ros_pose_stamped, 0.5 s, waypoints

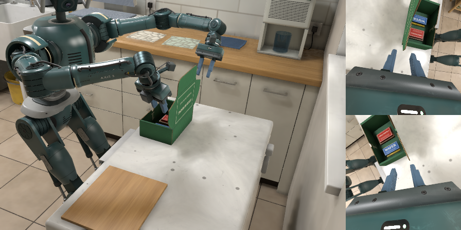R 552 -168 203, 5 47 -88, 96 -25 -8, 35. L 588 200 197, -4 -55 -84, -100 3 3, 34. Base. Camera 959 -1081 748, -32 81 -50, 92 39 5
right_pose: {position: {x: 0.5524, y: -0.1677, z: 0.2035}, orientation: {x: -0.773, y: -0.585, z: -0.168, w: 0.177}}
right_gripper: {position: 0.0348}
left_pose: {position: {x: 0.5876, y: 0.1995, z: 0.1974}, orientation: {x: 0.672, y: -0.684, z: 0.190, w: 0.213}}
left_gripper: {position: 0.0338}
base: {forward: 0.0000, left: 0.0000, turn_left: 0.000}

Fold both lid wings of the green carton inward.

right_pose: {position: {x: 0.5771, y: -0.1645, z: 0.2057}, orientation: {x: -0.696, y: -0.667, z: -0.177, w: 0.200}}
left_pose: {position: {x: 0.5882, y: 0.1944, z: 0.1981}, orientation: {x: 0.670, y: -0.686, z: 0.191, w: 0.211}}
base: {forward: -0.0001, left: 0.0001, turn_left: 0.000}
